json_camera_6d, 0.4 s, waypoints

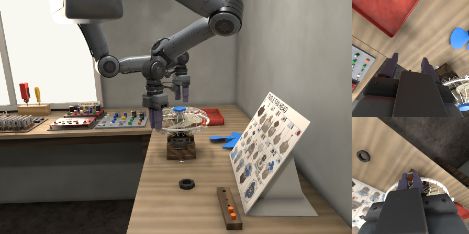R -74 31 1096, 3 97 26, -71 -16 69, 16. L 29 -95 1479, 4 96 26, 51 21 -84, 64. Base. Camera 473, -4 -96 -26
{"right": {"position": [-0.074, 0.031, 1.096], "rotation": [-0.703, 0.205, -0.681, -0.710, -0.159, 0.686], "gripper": 0.016}, "left": {"position": [0.029, -0.095, 1.479], "rotation": [0.861, -0.162, 0.481, 0.507, 0.207, -0.837], "gripper": 0.064}, "base": [0.000, 0.000, 0.000]}

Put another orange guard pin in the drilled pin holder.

{"right": {"position": [-0.073, 0.032, 1.096], "rotation": [-0.704, 0.177, -0.688, -0.710, -0.162, 0.685], "gripper": 0.000}, "left": {"position": [0.029, -0.095, 1.479], "rotation": [0.861, -0.162, 0.481, 0.507, 0.207, -0.837], "gripper": 0.064}, "base": [0.000, 0.000, 0.000]}
